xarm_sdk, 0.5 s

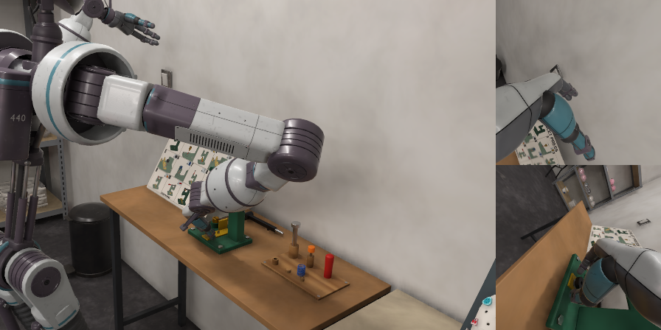R 477 -178 47, 52 -10 -85, 28 96 6, 24, tips 21 26 153, 22 88 154, 9 54 92. L 755 337 645, 48 -84 -27, -71 -55 44, 119, tips 21 14 152, 30 -130 154, 6 -130 154. Base. Camera -735 -1159 837, 78 53 -33, 58 -82 5
right.set_servo_cartesian([477.3, -178.4, 47.2, 176.2, 32.1, 161.6])
right.set_gripper_position(174)
right.move_thumb(20.8, 26.2, 153.3)
right.move_index(22.4, 87.7, 154.5)
right.move_middle(8.7, 54.2, 92.4)
left.set_servo_cartesian([755.0, 337.2, 645.3, 121.5, -58.9, 1.9])
left.set_gripper_position(850)
left.move_thumb(21.4, 13.5, 151.9)
left.move_index(29.9, -129.6, 153.6)
left.move_middle(5.8, -130.1, 154.5)
base.move(0.0, 0.0, 0.0)

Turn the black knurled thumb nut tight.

right.set_servo_cartesian([505.5, -166.6, 46.2, 176.0, 32.0, 161.5])
right.set_gripper_position(163)
right.move_thumb(21.5, 28.0, 153.1)
right.move_index(22.4, 86.2, 154.5)
right.move_middle(8.7, 53.8, 92.1)
left.set_servo_cartesian([756.1, 336.6, 644.8, 121.6, -58.9, 1.8])
left.move_thumb(21.3, 13.5, 151.9)
left.move_middle(5.8, -130.0, 154.5)
base.move(0.1, 0.1, 0.0)
